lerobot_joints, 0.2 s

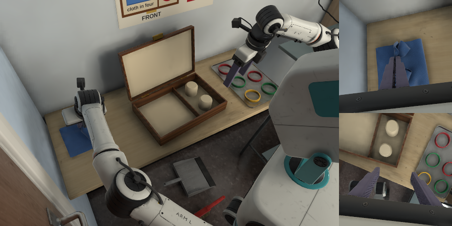R joints 127 55 -88 108 -69 108 61, 406 -261 1013, 20 -2 -98, -8 -100 0, 82. L joints 109 18 -117 47 -75 61 9, 747 209 888, 50 -1 -87, -29 -95 -15, 3. Torso joints 198. Base. Camera 133 433 1652, 41 -49 -77, -75 -66 2
{"right_j1.pos": 127.0, "right_j2.pos": 55.3, "right_j3.pos": -87.7, "right_j4.pos": 108.3, "right_j5.pos": -69.0, "right_j6.pos": 107.6, "right_j7.pos": 61.1, "right_grip.pos": 64, "left_j1.pos": 109.2, "left_j2.pos": 17.7, "left_j3.pos": -117.2, "left_j4.pos": 46.9, "left_j5.pos": -75.5, "left_j6.pos": 60.6, "left_j7.pos": 8.8, "left_grip.pos": 2, "t1.pos": 198.1, "forward.pos": 0.0, "left.pos": 0.0, "turn_left.pos": 0.0}

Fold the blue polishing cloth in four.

{"right_j1.pos": 126.9, "right_j2.pos": 55.2, "right_j3.pos": -87.7, "right_j4.pos": 108.3, "right_j5.pos": -69.0, "right_j6.pos": 107.6, "right_j7.pos": 61.1, "right_grip.pos": 64, "left_j1.pos": 106.1, "left_j2.pos": 20.3, "left_j3.pos": -117.5, "left_j4.pos": 45.4, "left_j5.pos": -76.7, "left_j6.pos": 57.1, "left_j7.pos": 5.3, "left_grip.pos": 3, "t1.pos": 198.1, "forward.pos": 0.0, "left.pos": -0.1, "turn_left.pos": 0.0}
